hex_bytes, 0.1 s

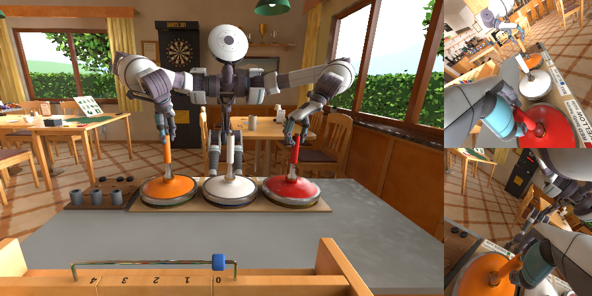R -237 227 877, 1 100 0, 6 0 100, 37, tips 22 29 154, 30 86 155, 6 86 155. L 322 231 886, 2 100 1, 94 -2 34, 36, tips 22 -29 153, 30 -86 155, 5 -86 154. Base. Camera 505, 0 29 96, 100 -1 0

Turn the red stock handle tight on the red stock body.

7FC7FF8027F88006C5B068008008008008008008008008008048008008037FD683B20800800800800800800800800800800800800
